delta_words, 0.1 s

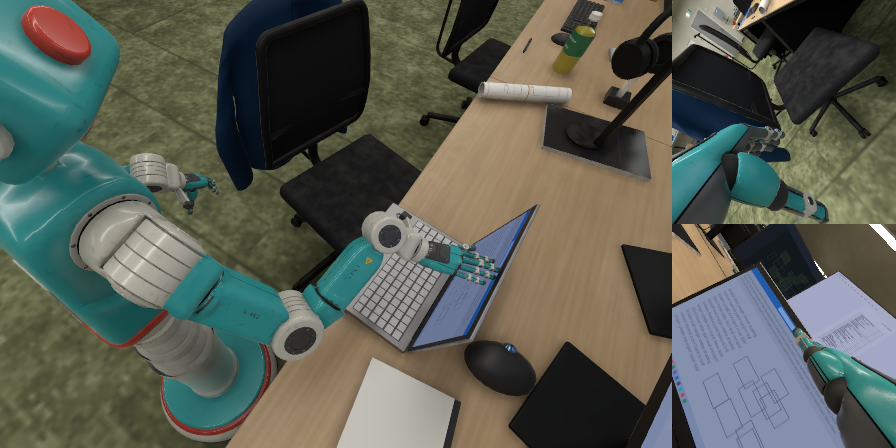R 238 527 264, 48 87 -12, 85 -49 -19, 21, tips 37 69 49, 18 96 63, 2 103 65, -11 96 64, -26 82 55. L -269 628 477, -3 100 -5, -55 -6 -83, 63, tips 10 8 81, 14 -69 82, 3 -70 83, -8 -70 80, -19 -69 68. Camera 1414, 5 83 56, 100 -6 0

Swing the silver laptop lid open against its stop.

R right 32 down 14 near 25 tipaway 0 close 1t500500500i500500500m499498503r500500500l500500500 L right 0
